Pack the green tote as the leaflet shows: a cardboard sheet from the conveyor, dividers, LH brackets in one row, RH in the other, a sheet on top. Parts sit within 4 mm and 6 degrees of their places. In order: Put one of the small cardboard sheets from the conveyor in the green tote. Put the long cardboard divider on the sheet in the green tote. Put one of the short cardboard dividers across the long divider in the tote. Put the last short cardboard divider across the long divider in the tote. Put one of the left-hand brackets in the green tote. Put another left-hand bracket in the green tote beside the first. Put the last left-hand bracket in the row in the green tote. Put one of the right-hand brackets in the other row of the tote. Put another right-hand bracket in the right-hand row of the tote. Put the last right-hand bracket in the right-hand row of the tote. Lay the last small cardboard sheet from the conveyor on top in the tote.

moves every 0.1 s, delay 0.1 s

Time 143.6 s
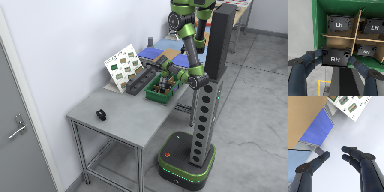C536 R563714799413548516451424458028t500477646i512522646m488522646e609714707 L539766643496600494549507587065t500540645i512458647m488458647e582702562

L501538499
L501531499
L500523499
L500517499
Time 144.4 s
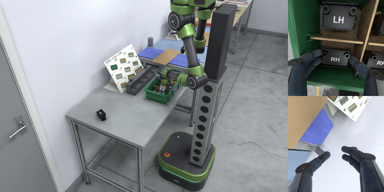C536 R563714799413548516451424458028t500477646i512522646m488522646e609714707 L539782643495600494549507587065t500540645i512458647m488458647e581703563

hold
hold
L500500499t500492499i500507499m500507499
Lt500499500i500501500m500501500
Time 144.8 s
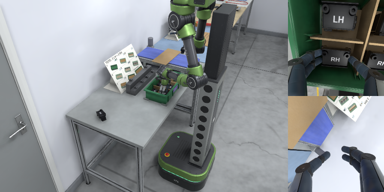C536 R563714799413548516451424458028t500477646i512522646m488522646e609714707 L539782643495600494549507587065t500540645i512458647m488458647e581703563

Lt500501500i500499500m500499500
L501498500t500502500i500497500m500497500
L501494502t500503500i500496500m500496500
L502490503t500508500i500494500m500494500
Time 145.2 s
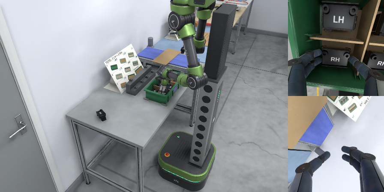C536 R563714799413548516451424458028t500477646i512522646m488522646e609714707 L539782643495600494549507587069t500542645i512456647m488456647e581703563

L503483504t500510500i500496500
L503478504t500511500i500498500m500498500
L503475504t500511500
L502476503t500510500
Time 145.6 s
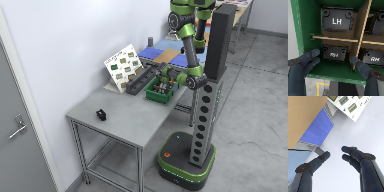C536 R563714799413548516451424458028t500477646i512522646m488522646e609714707 L540775645495600495549507587082t500551645i512452647m488451647e579702561

L501484501t500502500
Lt500497500
L500497499t500495500
hold
